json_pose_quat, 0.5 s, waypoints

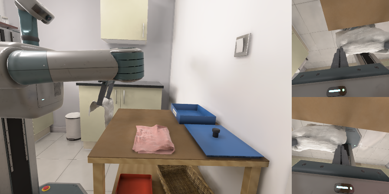R 317 110 91, -30 0 -95, -1 -100 0, 2. L 317 301 89, -29 0 -96, 0 -100 0, 2. Base. Camera 553 -689 278, 2 98 -18, 100 -1 4
{"right": {"position": [0.317, 0.110, 0.091], "rotation": [0.000, -0.988, 0.007, 0.151], "gripper": 0.002}, "left": {"position": [0.317, 0.301, 0.089], "rotation": [0.001, 0.989, -0.001, -0.146], "gripper": 0.002}, "base": [0.000, 0.000, 0.000]}

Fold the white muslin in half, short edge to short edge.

{"right": {"position": [0.418, 0.109, 0.038], "rotation": [0.000, -0.999, 0.007, 0.031], "gripper": 0.000}, "left": {"position": [0.420, 0.301, 0.037], "rotation": [0.002, 1.000, -0.002, -0.028], "gripper": 0.001}}
